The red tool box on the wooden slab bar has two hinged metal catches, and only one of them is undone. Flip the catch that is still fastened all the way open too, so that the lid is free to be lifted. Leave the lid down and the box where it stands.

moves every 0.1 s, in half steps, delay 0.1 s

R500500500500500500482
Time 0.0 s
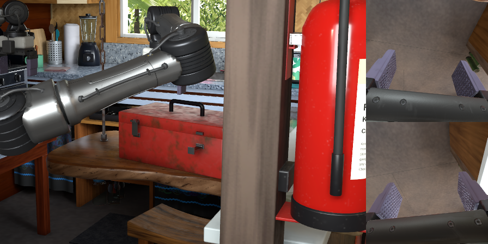C512 R486568643500600500593500464094e502535564 L375567708500600500593500464094e303532670

R490504513504502499500
R474512530507504496500
R459518549511504494500
R448524566517506491500
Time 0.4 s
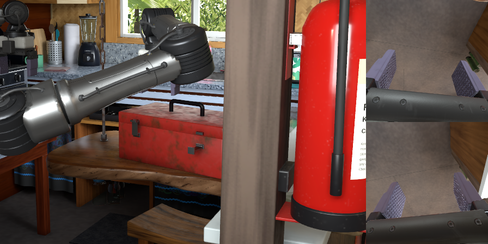C512 R482570649503600505592499462076e500535569 L375567708500600500593500464094e303532670

R443528573520508491500
R442530575520508491500e473496557
R444532576520506491500e469494559
R445532577520506491500e464496560
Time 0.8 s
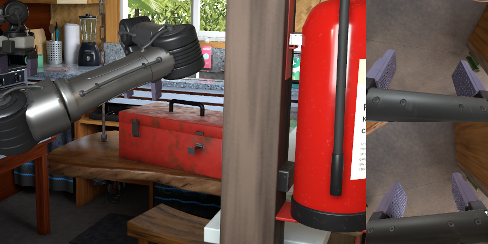C512 R469576666511598518590498457076e495534581 L375567708500600500593500464094e303532670

R448532577520508491500
R451534577521508490500
R454536580521508490500
R459538583520508491500
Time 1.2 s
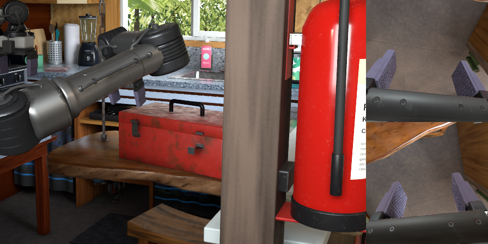C512 R459584683519593531587498451076e486535596 L375567708500600500593500464094e303532670

R466540584520508491500
R475544584520508491500
R485546577518506490500
R497542567517506491500
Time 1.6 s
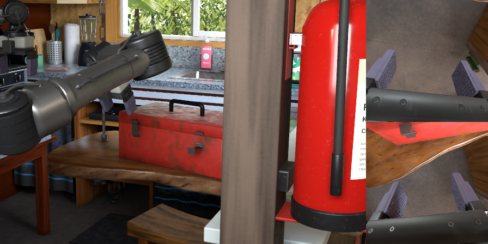C512 R453593701527587542584499446076e476541609 L375567708500600500593500464094e303532670

R507534551513506493500
R513524535510504496500
R513514521506502497500
R506506508
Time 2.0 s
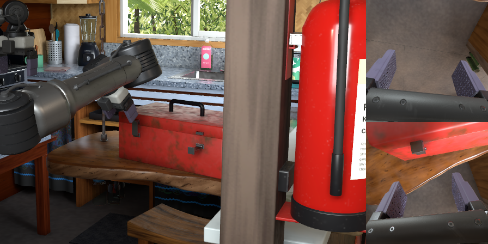C512 R455599709532582547583500444076e471546614 L375567708500600500593500464094e303532670

R501502501501500499500
hold
R500500500500500500460
R503508514500500500460
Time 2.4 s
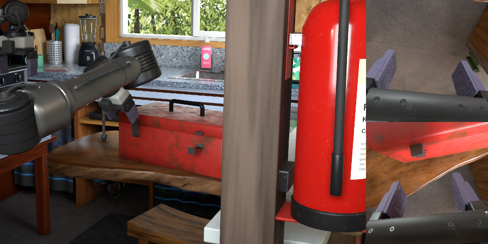C512 R455599710532582547583500444076e471546614 L375567708500600500593500464094e303532670

R509522537500498500460
R515530548500498500465
R519530546
R519526538
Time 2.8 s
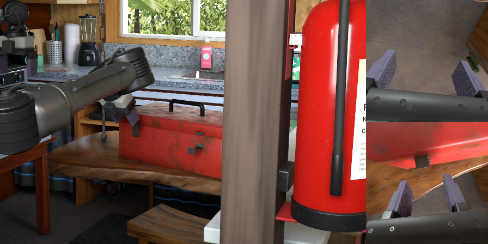C512 R458605718532582547583500444043e466552619 L375567708500600500593500464094e303532670

R516518527
R510510515
hold
hold
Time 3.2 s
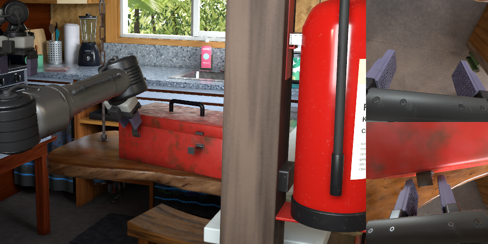C512 R460607722532582548583500445035e463556621 L375567708500600500593500464094e303532670

R500500500500500500483
hold
hold
hold
hold
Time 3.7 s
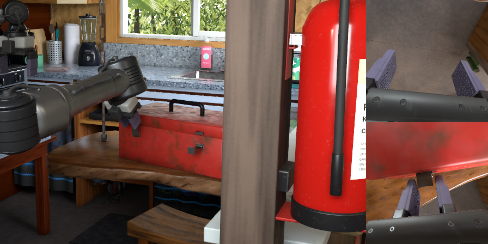C512 R460607722532582548583500445022e463556621 L375567708500600500593500464094e303532670

R500500500500500500493
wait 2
R494502492500500500504
R490508482
R484516473
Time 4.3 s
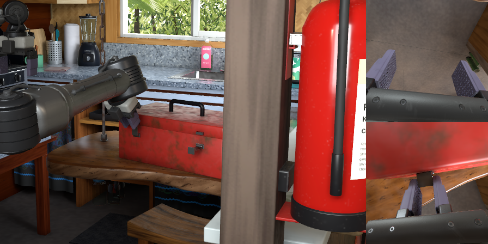C512 R460608722532582548583500445022e464555620 L375566709500600500593500464094e303532670

R481524471
R483532475
R485538480
R491544486
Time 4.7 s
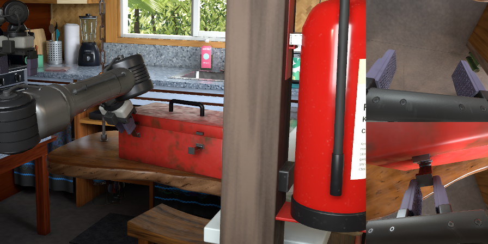C512 R456612716532581548583500445022e467555619 L375567708500600500593500464094e303532670

R494546492e499514501
R499544499
R501536501
R503524503499500501506
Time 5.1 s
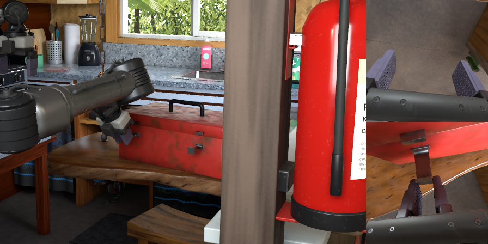C512 R455620715532582548583500445022e467559619 L375567708500600500593500464094e303532670

R501510501499500501504
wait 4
R501508501499500501512
hold
hold
